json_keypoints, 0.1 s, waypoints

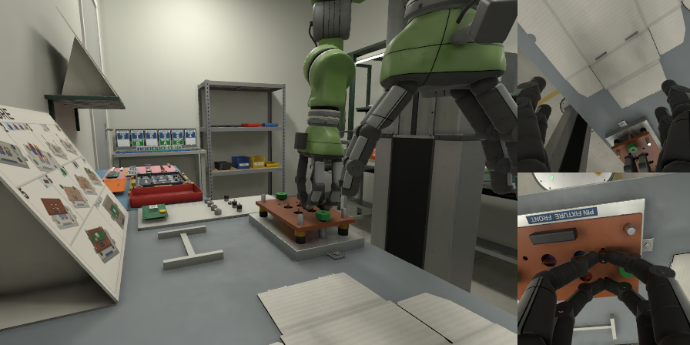R 349 129 80, 8 -1 -100, 10 100 0, 8, tips 19 -12 146, 18 12 146, -18 6 146, -18 -4 146. L 404 398 173, 0 0 -100, 83 -56 0, 126, tips 18 74 147, 18 -74 147, -18 -74 147, -18 74 147. Base. Camera 661 585 228, -38 -91 -16, -92 39 -1
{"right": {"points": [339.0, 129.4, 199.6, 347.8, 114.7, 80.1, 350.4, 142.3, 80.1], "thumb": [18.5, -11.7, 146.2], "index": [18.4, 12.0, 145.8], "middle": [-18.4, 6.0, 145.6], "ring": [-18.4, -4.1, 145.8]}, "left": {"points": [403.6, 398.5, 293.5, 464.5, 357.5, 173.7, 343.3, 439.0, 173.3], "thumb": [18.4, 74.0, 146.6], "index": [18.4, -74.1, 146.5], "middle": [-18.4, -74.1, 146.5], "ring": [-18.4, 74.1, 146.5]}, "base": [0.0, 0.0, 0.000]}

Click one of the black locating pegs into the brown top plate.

{"right": {"points": [339.1, 129.4, 193.6, 348.1, 118.6, 74.1, 350.0, 138.5, 74.1], "thumb": [18.5, 4.5, 138.5], "index": [18.4, -11.0, 134.1], "middle": [-18.4, -16.0, 132.6], "ring": [-18.4, 19.0, 132.5]}, "left": {"points": [403.3, 398.1, 293.6, 463.9, 356.7, 173.8, 343.2, 439.0, 173.4]}, "base": [-0.1, 0.1, 0.000]}
